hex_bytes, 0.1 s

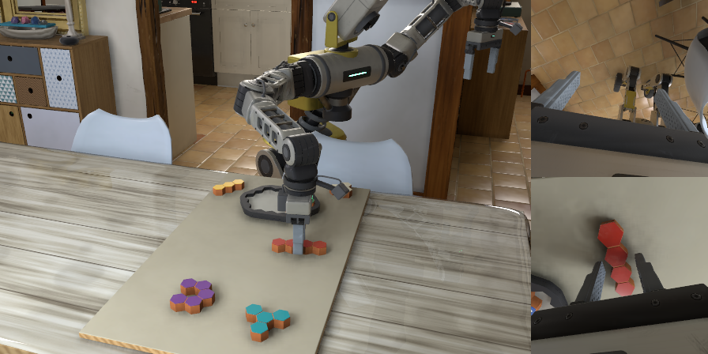R 67 610 1039, 0 100 0, -13 0 -99, 45. L 629 396 1653, 0 100 0, -79 0 -61, 110. Base. Camera 645, 0 40 91, 100 1 0

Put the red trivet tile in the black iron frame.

7FF801806800800800F38800800800800800800000800800800
